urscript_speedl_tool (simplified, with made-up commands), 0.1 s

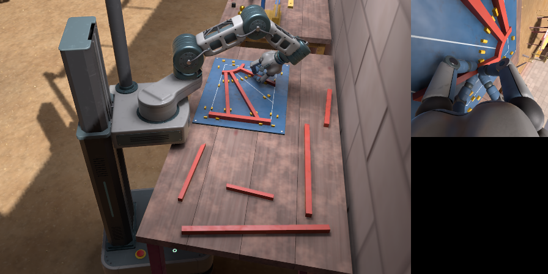R 230 945 1509, -49 73 47, 11 -48 87, 11, tips 0 -20 155, 9 0 150, 0 10 151, -19 0 156. Base. Camera 980, 0 66 75, 100 0 0

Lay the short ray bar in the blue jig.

speedl(in_tool([-0.003, -0.007, 0.001, 0.00, 0.00, 0.00]), a=5)
rq_move(255)
set_thumb([0.000, 0.000, 0.000])
set_index([0.000, 0.000, 0.000])
set_middle([0.000, 0.000, 0.000])
set_ring([0.000, 0.000, 0.000])
set_base([0.000, 0.000, 0.00])
